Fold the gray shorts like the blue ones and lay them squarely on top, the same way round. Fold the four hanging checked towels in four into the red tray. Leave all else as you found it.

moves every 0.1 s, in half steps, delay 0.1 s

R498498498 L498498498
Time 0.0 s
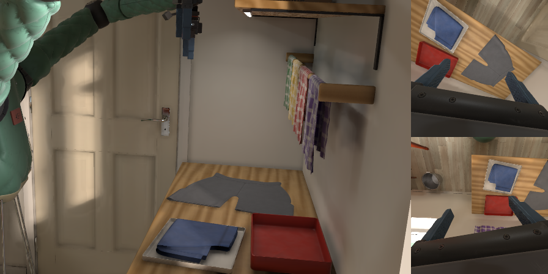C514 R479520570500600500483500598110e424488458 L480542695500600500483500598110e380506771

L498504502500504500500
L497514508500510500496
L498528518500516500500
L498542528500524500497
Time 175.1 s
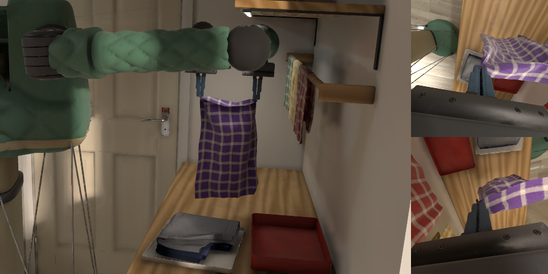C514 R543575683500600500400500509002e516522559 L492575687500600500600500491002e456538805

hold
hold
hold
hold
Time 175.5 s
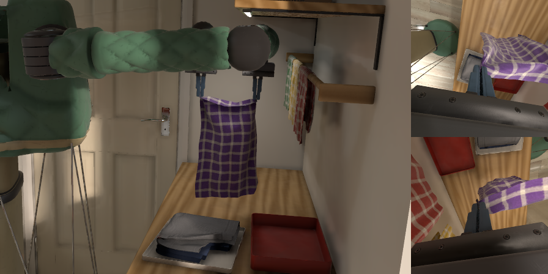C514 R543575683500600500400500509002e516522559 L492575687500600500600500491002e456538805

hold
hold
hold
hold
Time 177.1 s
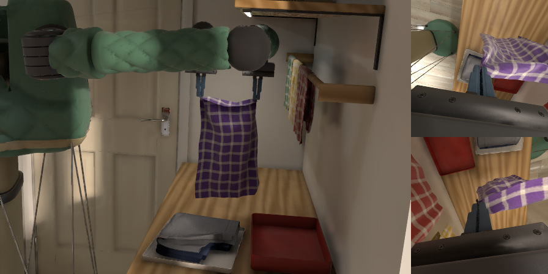C514 R543575683500600500400500509002e516522559 L492575687500600500600500491002e456538805

hold
R499502512 L499500512
R502506528 L500504528
R504514548 L500506548
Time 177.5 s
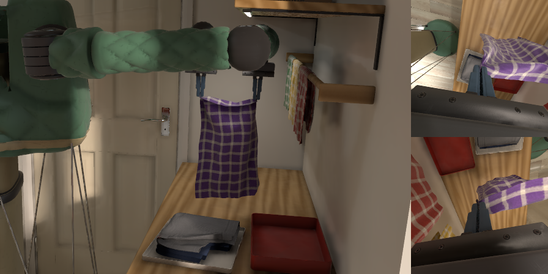C514 R543575684500600500400500509002e517522560 L492575688500600500600500491002e455538806

R506518566 L500508564
R507522576e513516585 L501510576e438508550
R507520580e510514587 L501512580e434508548
R507518576e508518588 L501510576e436506546
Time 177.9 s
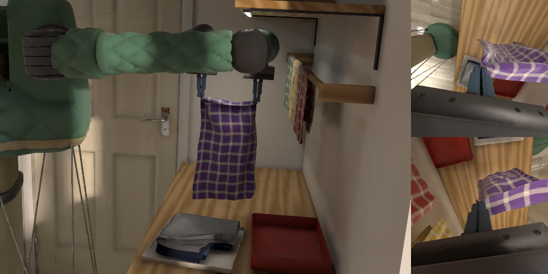C514 R545579696499600499400499509002e519524573 L493577701500600500600500491002e445539815

R504518574e503522586 L502510572
R506510572e501516586 L504506570e441508537
R506508572 L504506572e441504533
R507504576 L507502578
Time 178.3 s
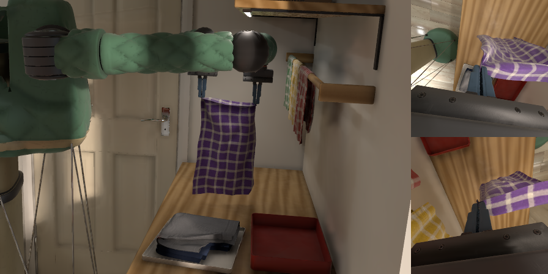C514 R546584713500600499400500510002e520526589 L494580718500600500600500491002e431541824

R505508582 L505506582
R505502586 L505502584
R505500584 L505500584
R505500576e480508598 L505500576
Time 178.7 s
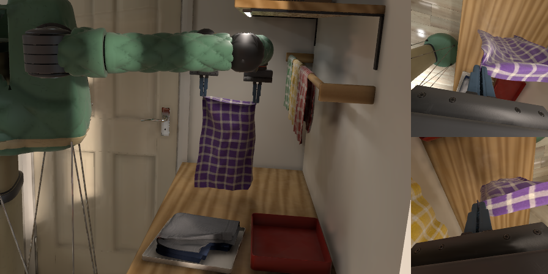C514 R548585731499600499400499509002e518528607 L496582735500600500600500491002e416540832

R504500568 L504502568
R504500552 L504504552
R503504534 L503504536e479498508
R502510518 L501510516
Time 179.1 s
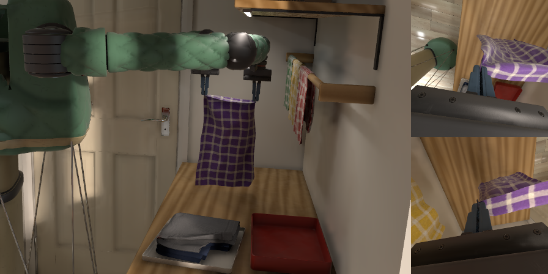C514 R550586746500600499400500510002e515528623 L497583751500600500600500491002e406540836

R499516506 L499514506
R496522500 L498522500
R496528498 L498526498
R497528492 L497528490
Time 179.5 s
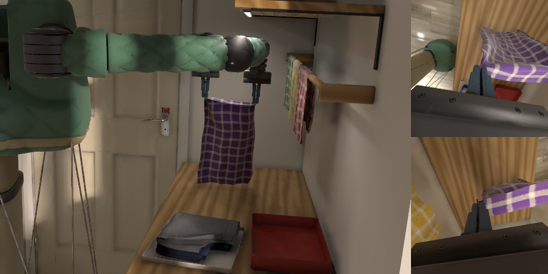C514 R550590749500600500400500510002e515531626 L498587754500600500600500491002e403540836

R496526482 L496526480
R495524466e503518490 L495526466
R494526452e506516475 L494526452
R495526444 L493526444
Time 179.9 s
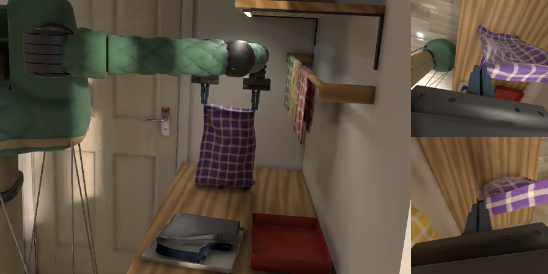C514 R549596746500600500400500509002e516534623 L497593751500600500600500491002e405543836

R493528444 L493526444
R492532451 L494530450
R494532454 L494532454
R494534456 L494536454
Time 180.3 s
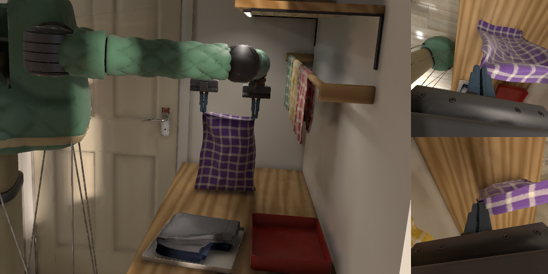C514 R549603735500600500400500510002e518537612 L496600740500600500600500491002e412546833

R494536452e504522476 L492538453
R492538453 L494536450
R494536450 L494536452
R494538450 L494538450e534524481
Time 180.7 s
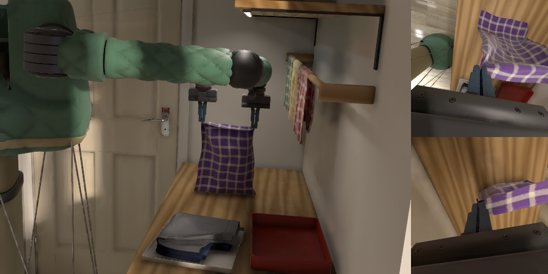C514 R548611726500600500400500509002e519540603 L495608730500600500600500491002e419552830

R494538452 L494540452e534524479
R494540452 L494538452e534524479
R494538454 L494538454
R494534456 L494536456
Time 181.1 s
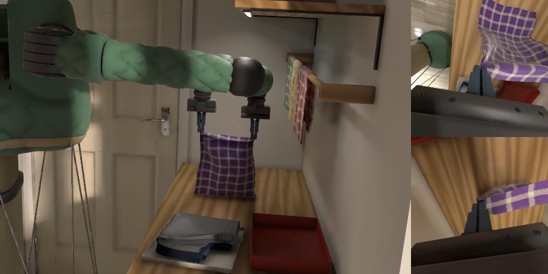C514 R547621716500600500400500509002e519545593 L495617720500600500600500491002e426556825

R494534458 L494534456
R494534456 L494534458
R494532458 L494532458
R494532458 L494534458
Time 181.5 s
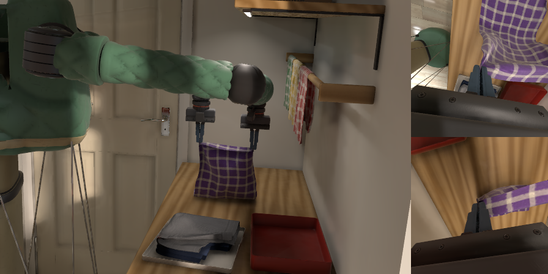C514 R546628707500600500400500509002e519549585 L494625712500600500600500491002e432562821

R495532460 L494532458
R493532462e496520482 L495530460
R495530460e496518482 L495530462
R497528464e497516486 L495528464
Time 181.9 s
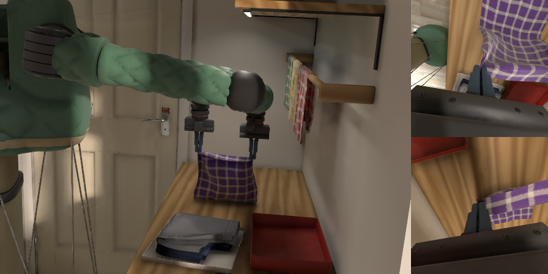C514 R545636699500600500400500509002e518552578 L493632704500600500600500491002e437567816

R495524468e495522484 L493526466
R496518474e495522490 L496520474
R496512482e498514498 L496512482
R497506490 L497504490
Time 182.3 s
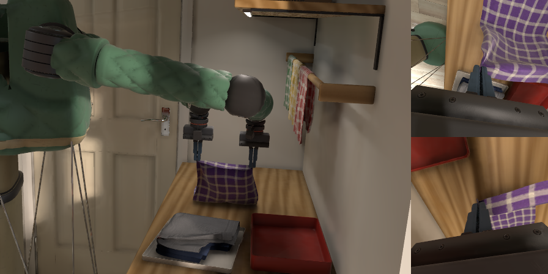C514 R545642693500600500400500509002e518555573 L492638697500600500600500491002e441572811

hold
hold
hold
hold
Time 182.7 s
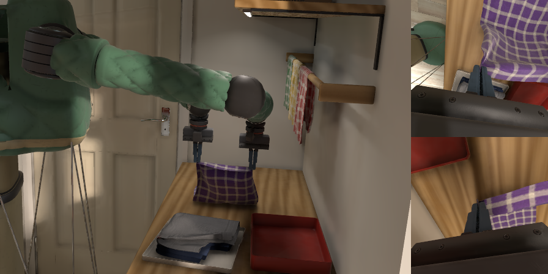C514 R545643692500600500400500509002e518555572 L492639697500600500600500491002e442573811

R498496496
hold
hold
hold
R499498508 L499498506
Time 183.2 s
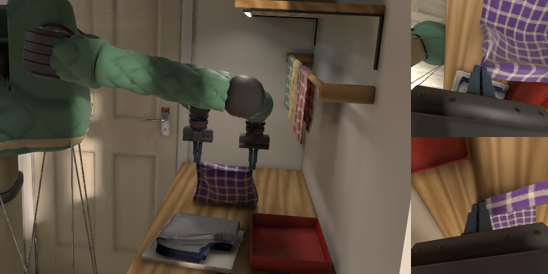C514 R545643692500600500400500510002e518555572 L492639696500600500600500491002e442573811

R500498518 L500498518
R501500530 L501500532
R501502540 L501504538e476488522
R502506548 L502508546
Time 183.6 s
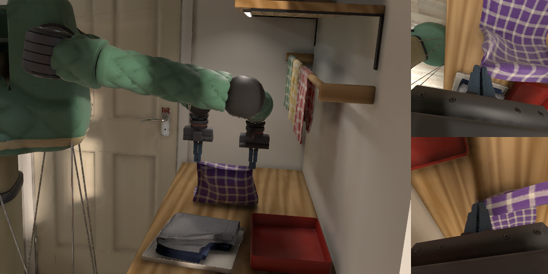C514 R545643696500600500400500510002e518555576 L493639700500600500600500491002e439572813

R502508550 L504508548
R502510546 L502512548
R502510546 L502514546
R504516546e496516567 L502518546
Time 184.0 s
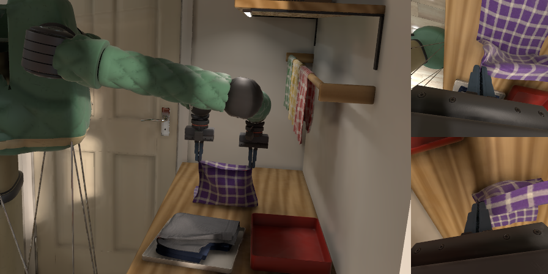C514 R546645706500600499400500509002e518558586 L494642711500600500600500491002e432569819

R504520544e494520567 L502520544
R502522544e489528563 L502526544
R502526544e488532565 L502528544
R502528542e485532563 L502530542
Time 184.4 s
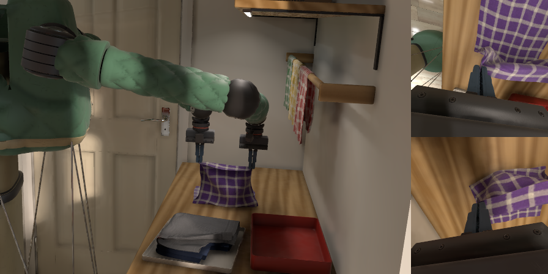C514 R547650716500600499400500510002e517561597 L495647721500600500600500491002e425569823

R501528540e485528563 L503528540
R501528540 L503530540
R501530538 L501532538
R501532536 L501534536
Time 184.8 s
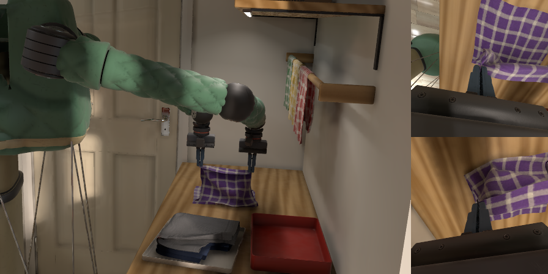C514 R548657726500600500400500509002e515565608 L495654730500600500600500491002e419569826

R503532536 L501534536
R501532534 L501532534
R500530528 L501530530
R500524520 L500526520
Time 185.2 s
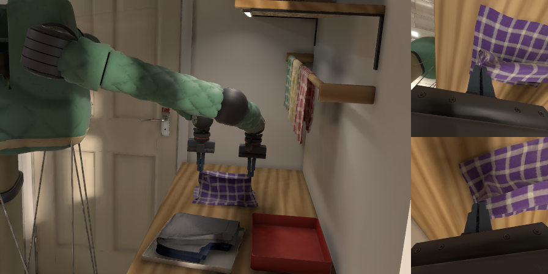C514 R548664734499600500400499510002e511570618 L496662738500600500600500491002e414570827

R501514512 L501516512
R499506506 L500506504
L498500500
hold
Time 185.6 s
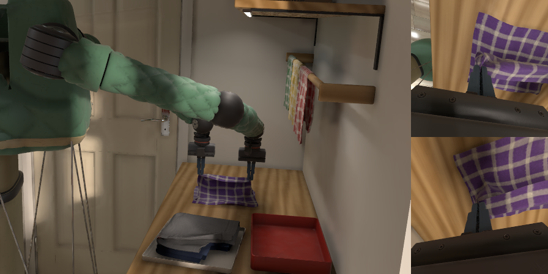C514 R549669737500600500400500510002e509573622 L497666742500600500600500491002e413571828

hold
hold
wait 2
Re494508521 L500494496e510502497
Re496510518 Le508506499
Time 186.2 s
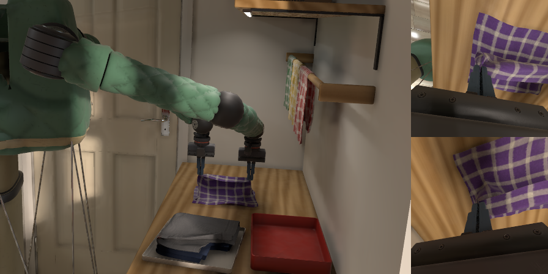C514 R549668738500600500400500509002e509573623 L496666742500600500600500491002e413571828

Re497516516 Le506512501
Re499522514 Le502520502
Re499524512 L498496498500500500500e500524502
R498492498e499526512 Le500524502
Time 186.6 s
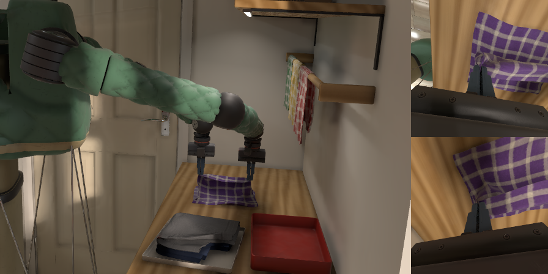C514 R549669738500600500400500509002e511575622 L496666742500600500600500491002e413573828

Re499526512 Le502524502
R498496496e499528512 Le502528502
Re499528512 Le502528502
Re499528514 Le504526502
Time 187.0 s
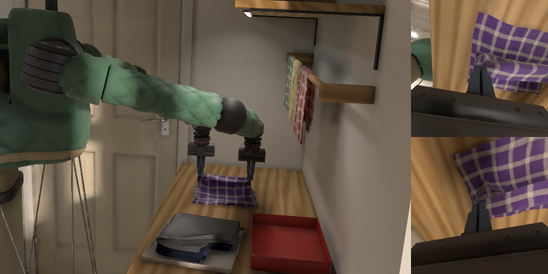C514 R549668737500600500400500510002e512578620 L496666742500600500600500491002e412577830

Re499528514 Le504526502
Re499528514 Le504526502
Re499526514 Le502528502
Re499526514 L498498498e502528502
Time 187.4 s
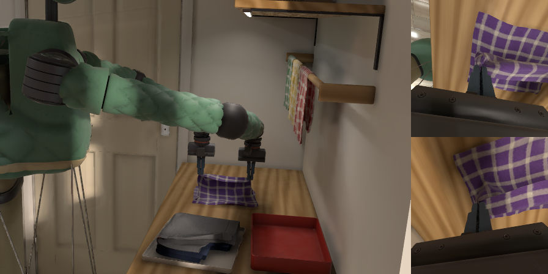C514 R549668737500600500400500509002e513582619 L497666742500600500600500491002e411582831

R500498498e499528514 L498498498e504526502
Re499530514 Le504528502
hold
Re495516514 Le506514497
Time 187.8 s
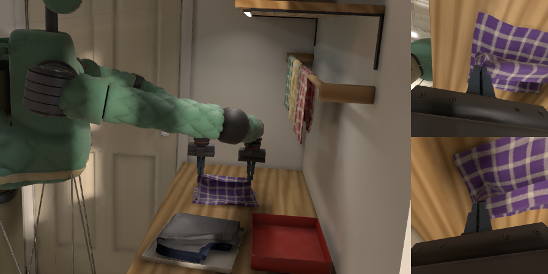C514 R549669738500600500400500510002e515585618 L496666742500600500600500491002e411587832

hold
R496500496
hold
hold
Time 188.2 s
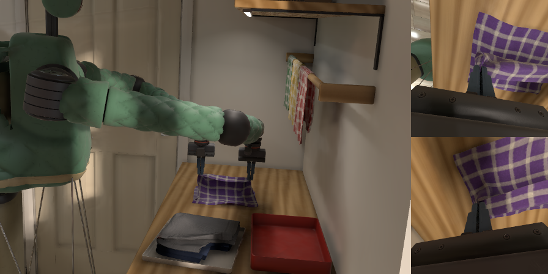C514 R549668737500600500400500509002e515586617 L496666742500600500600500491002e411588832

hold
L498500498
R500500500 L498502502498500500500
R500504504 L499504506496500500500
R499508510498500500500 L499508512494500501500
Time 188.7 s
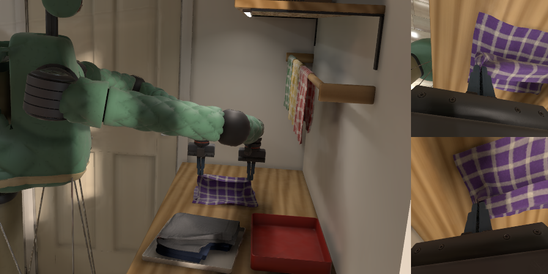C514 R549669738500600500400500509002e515586618 L496667742500600499600500491002e410588832

R499510514496500500500 L499514516492500501500
R501514516 L500518518488500501500
R501516516498500498500 L500518520488500501500
R503516516496500498500 L502518520488500501500
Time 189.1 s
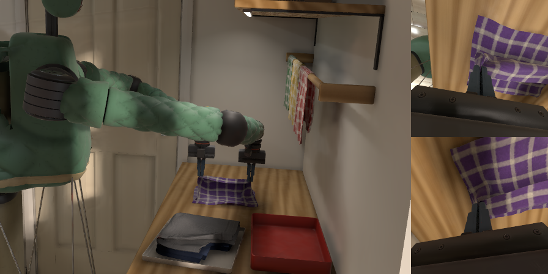C514 R549672741499600498400499509002e513588623 L497670746499600493600500491002e406589833

R502516518 L502518518488500499500
R502516518496500500500 L500518520488500499500
R501516516496500500500 L500518520488500501500
R502516518496500500500 L500518520488500501500
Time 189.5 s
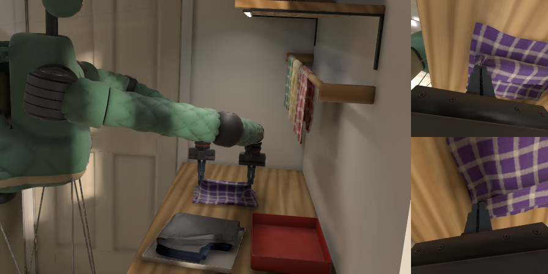C514 R550676745499600495400500509002e510591630 L497674751499599484600500491002e401589835

R503518516496500498500 L500520520488500501500
R502516518496500498500 L500520520488500501500
R502514518496500500500 L502518520488500501500
R502516518496500500500 L502518518488500501500
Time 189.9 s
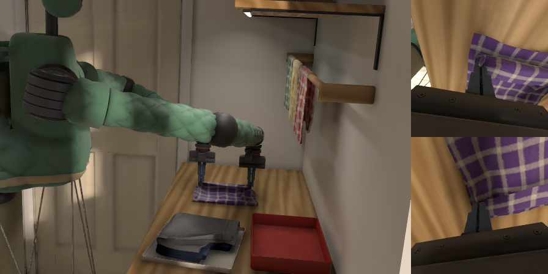C514 R551680749499600492400500509002e507593638 L498679755498597475600500491002e397590836

R501516516496500498500 L500518518488500501500
R501514516496500498500 L500518518488500501500
R501512514496500500500 L501514516490500501500
R501510510496500500500 L501512512492500501500
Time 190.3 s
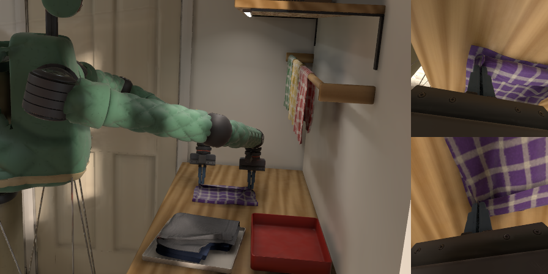C514 R552684753499599488400500509002e502595647 L498684760497594467600500491002e394591836

R499506506 L499508508494500501500
L498502502
hold
hold
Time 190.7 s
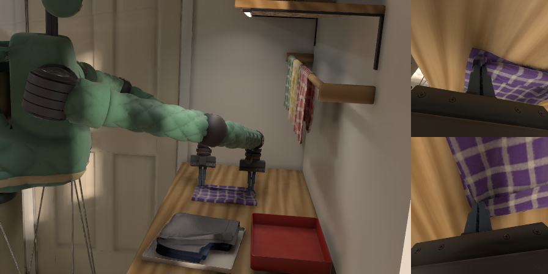C514 R552686755498599486400500509002e499597651 L498686762497593462600500491002e393592836

hold
R497490492 L497490494504500500500
R497482486 L497482488506500499500
R496472478504500500500e509490491 L496472478510500499500
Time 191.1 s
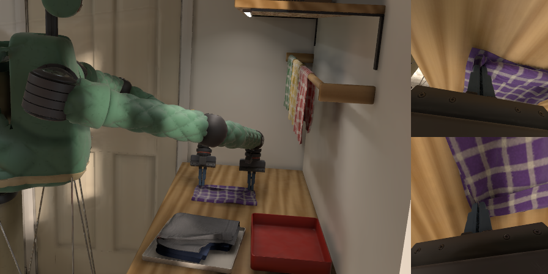C514 R552686755499599486400500509002e500596651 L498685761497593463600500491002e394592836

R496466472506500499500 L495466470512500499500
R497458466506500499500 L495460466514502499500e528490496
R495458464504500500500 L495456464514502499500
R497458464504500500500 L497456464514500499500
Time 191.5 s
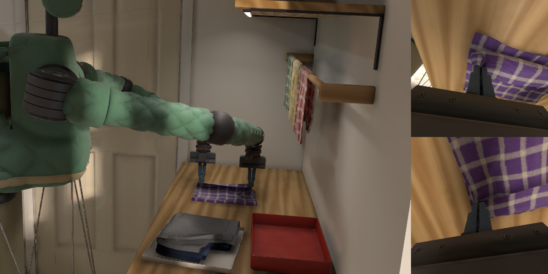C514 R552680750499599489400500509002e506592641 L498679757497596471600500491002e396590836

R495458464504500500500 L495458462512500499500
R495460464504500500500 L495458464510500499500
R495460464504500500500 L495458462510500499500
R497460462504500500500e511488467 L495460462512500501500
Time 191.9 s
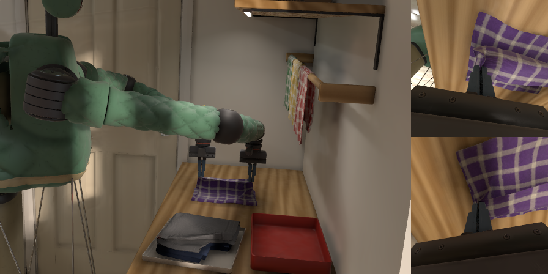C514 R551672743500600492400500509002e511588629 L497671749499598479600499491002e400588835

R497460462506500499500e513486467 L495458460512500501500
R495460460e511486465 L494458458510500499500
R495462460504500502500e509490467 L495460460510500499500
R495458460 L494456458508502499500
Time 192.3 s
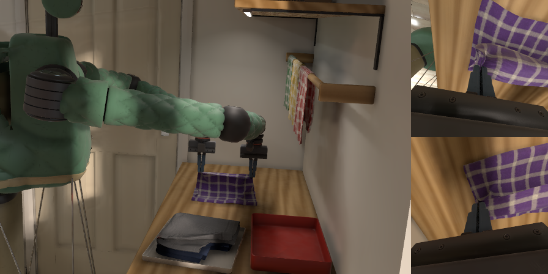C514 R550664735500600496400501509002e515583618 L497663742499599487600500491002e406587834

R495458460502500500500 L494456458508502499500
R495456460502500500500 L494454458508500499500
R496456458502500500500 L494454458506500499500
R494458458502500500500 L494458456506500499500
